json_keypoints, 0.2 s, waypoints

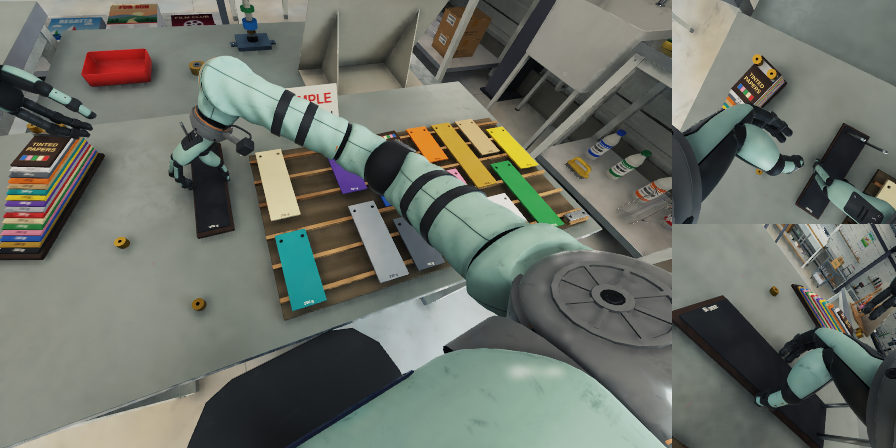R 564 38 19, 1 0 -100, 7 100 0, 58, tips 15 0 104, 18 70 105, 3 70 105. L 622 161 148, -18 -70 -69, -33 -62 72, 30, tips 13 -18 104, 20 -60 106, 5 -61 105. Base. Head -26 49. Camera 172 -33 425, 42 -29 -86, -42 -90 9
{"right": {"points": [562.0, 38.0, 139.3, 561.0, -0.9, 19.3, 566.7, 76.4, 19.3], "thumb": [15.3, 0.1, 104.1], "index": [18.0, 70.4, 105.0], "middle": [3.1, 70.0, 105.1]}, "left": {"points": [642.9, 245.1, 230.4, 613.4, 145.3, 165.6, 629.7, 176.1, 129.9], "thumb": [12.8, -18.1, 104.3], "index": [19.7, -60.4, 105.6], "middle": [5.3, -60.8, 105.3]}, "base": [0.0, 0.0, 0.000], "head": [-0.449, 0.852]}

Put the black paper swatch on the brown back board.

{"right": {"points": [562.3, 36.7, 147.6, 559.7, -6.5, 27.5, 567.0, 80.3, 27.7], "thumb": [14.3, -3.9, 104.1], "index": [18.0, 78.4, 105.0], "middle": [3.1, 78.0, 105.1]}, "left": {"points": [642.1, 245.5, 230.3, 613.3, 145.1, 166.0, 629.7, 176.5, 129.6], "thumb": [12.9, -17.9, 104.7], "index": [19.6, -60.8, 105.6], "middle": [5.3, -60.3, 105.3]}, "base": [0.8, 0.1, 0.000]}
